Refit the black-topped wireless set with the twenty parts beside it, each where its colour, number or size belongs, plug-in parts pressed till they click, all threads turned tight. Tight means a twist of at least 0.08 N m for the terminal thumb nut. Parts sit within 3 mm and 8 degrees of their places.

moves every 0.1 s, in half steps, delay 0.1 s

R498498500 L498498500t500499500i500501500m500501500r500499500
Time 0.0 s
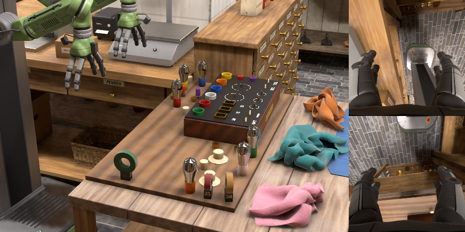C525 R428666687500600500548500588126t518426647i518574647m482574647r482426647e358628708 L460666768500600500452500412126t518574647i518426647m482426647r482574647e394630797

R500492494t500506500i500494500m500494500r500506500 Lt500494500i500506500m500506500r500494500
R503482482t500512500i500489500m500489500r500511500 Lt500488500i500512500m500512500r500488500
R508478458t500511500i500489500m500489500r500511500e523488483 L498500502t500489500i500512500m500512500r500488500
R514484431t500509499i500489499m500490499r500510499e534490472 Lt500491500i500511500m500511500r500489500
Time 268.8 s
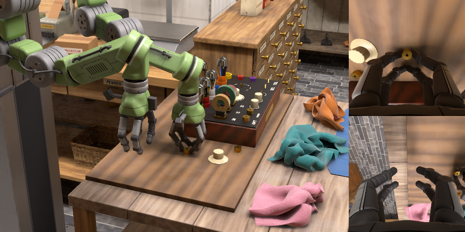C525 R479663567500600500537500593040t518472646i518528646m482528646r482472646e417624606 L513692617502600507407500537016t519516646i518484646m482494646r482505646e463622673

L500456504i500514495
L504426506500498498500
L509404513500494500500e506466502
L523388521500486500500e516462503
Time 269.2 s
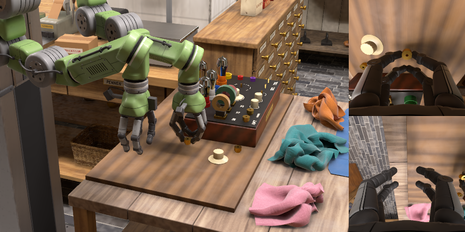C525 R479663567500600500537500593040t518472646i518528646m482528646r482472646e417624606 L514678618503600506406500535015t519515646i518484646m482494646r482505646e463617674

Re502502498 L536382532500478500500e526454504
L555390547500468500500
L568406562500460502500e545454511
L580426577502452502500e551464515
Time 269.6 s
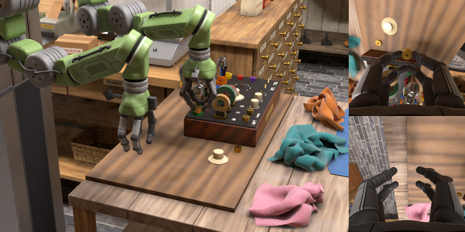C525 R479663566500600500537500593040t518472646i518528646m482528646r482472646e417625606 L523659625502600506402501519015t519515646i518484646m482494646r482505646e467610675

L587444585502446500500e557474519
L591464593500442500500e556476527
L588480599500442500500e558486533
L586492605500440500500e556492535
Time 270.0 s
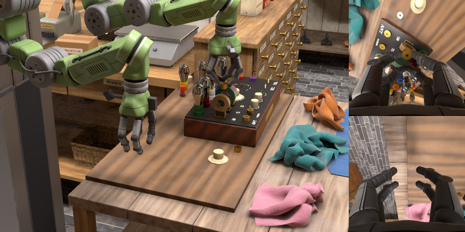C525 R479663567500600500537500593040t518472646i518528646m482528646r482472646e417625606 L543648645498600506403499475015t519515646i518484646m482494646r482505646e481603681

L582502607500440498500
L578510609500440498500
L574516611500440498500e551494545
L569520614502440498500
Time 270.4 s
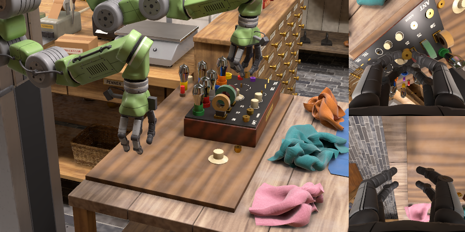C525 R479663567500600500537500593040t518472646i518528646m482528646r482472646e417625606 L558650665495600505420499440015t519515646i518484646m482494646r482505646e489601688

L565520616502440498500
L561524616500440498500
L557528618500442498500
L551534613500446498500
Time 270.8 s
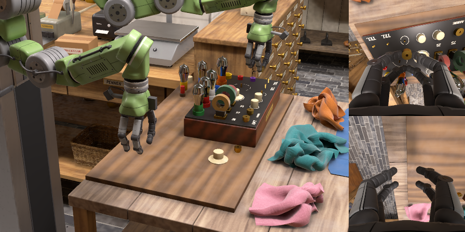C525 R479663567500600500537500593040t518472646i518528646m482528646r482472646e417625606 L573655691493600503457499410015t519515646i518484646m482494646r482505646e501598701

L544540607500450498500
L533546586500460498500
L522546561502470496500
L510544533502484496500
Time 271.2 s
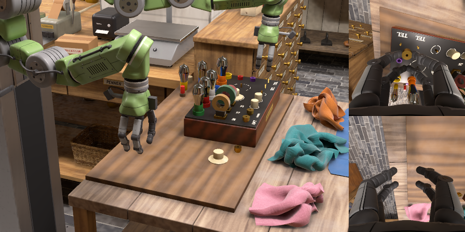C525 R479663567500600500537500593040t518472646i518528646m482528646r482472646e417625606 L581664710492600500486499401015t519515646i518484646m482494646r482505646e508598711

L503538512
L498522500
L498504498500500498500
L496498498
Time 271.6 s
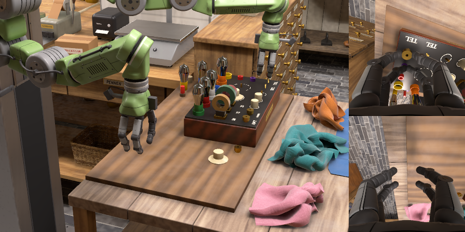C525 R479663567500600500537500593040t518472646i518528646m482528646r482472646e417625606 L582670712493600500488500401015t519515646i518484646m482494646r482505646e509600712

hold
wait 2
L494498498
L494498496
L494498496
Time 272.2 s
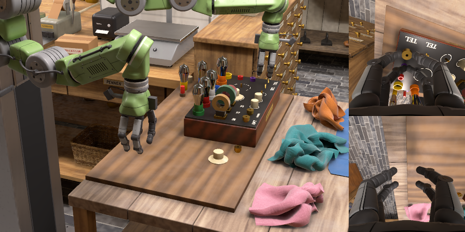C525 R479663567500600500537500593040t518472646i518528646m482528646r482472646e417625606 L582670712493600500488500401015t519515646i518484646m482494646r482505646e508600712

hold
hold
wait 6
L494498500
L494502498500500502500
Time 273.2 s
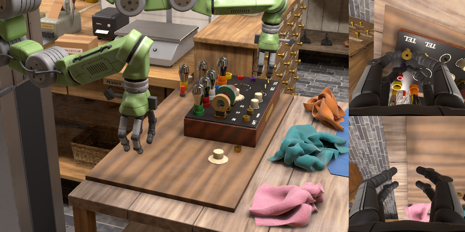C525 R479663567500600500537500593040t518472646i518528646m482528646r482472646e417625606 L582670711493600500488500401015t519515646i518484646m482494646r482505646e508600711

L494504498
L496506500
L496508500
L498508500
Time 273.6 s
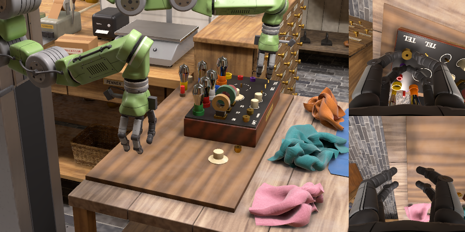C525 R479663567500600500537500593040t518472646i518528646m482528646r482472646e417625606 L581671711492600500488499401015t519515646i518484646m482494646r482505646e509601711

L498510500
L496512500500504498500
L496510504500528500500
L498504508500556500500
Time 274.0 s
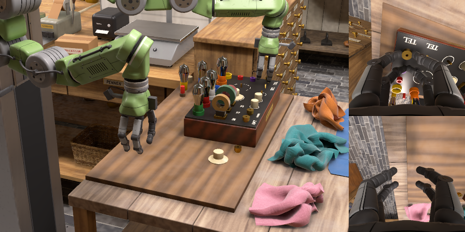C525 R479663567500600500537500593040t518472646i518528646m482528646r482472646e417625606 L581674711493600501486500401015t519515646i518484646m482494646r482505646e509602711

L501500512502586500500
L503500512502604498500
L507500512500614500500
L509500511500616500500
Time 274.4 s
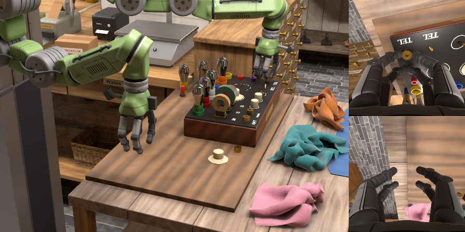C525 R479663567500600500537500593040t518472646i518528646m482528646r482472646e417625606 L583674714495600506430500429015t519515646i518484646m482494646r482505646e509606711

L512500507500616500500
L512500503500616500500
L512500499502616500500
L512500497502616500500
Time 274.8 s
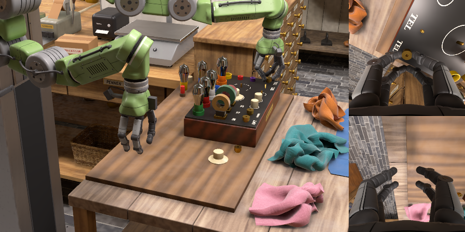C525 R479663567500600500537500593040t518472646i518528646m482528646r482472646e417625606 L586674715499600507400500493015t519515646i518484646m482494646r482505646e508609711

L510500493500616500500
L509500490500616500500
L507500488500618500500
L505500486502618500500
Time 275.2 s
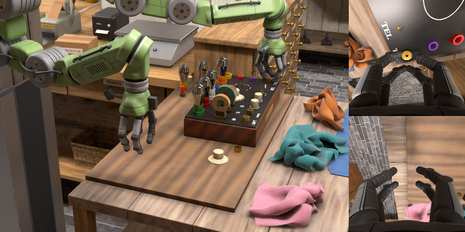C525 R479663567500600500537500593040t518472646i518528646m482528646r482472646e417625606 L589674713506600505435500576015t519515646i518484646m482494646r482505646e508612711

L501500484500616500500
L497500482500616500500
L493500484500616500500
L491500483500618500500
